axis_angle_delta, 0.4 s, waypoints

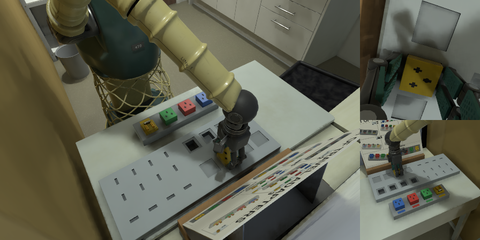R 812 4 51, -1 0 -100, -100 4 1, 64. Camera 1062 -315 705, -55 32 -77, 55 84 -4

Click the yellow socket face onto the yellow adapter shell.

position: 0.0 0.0 0.0; gripper: 2.4
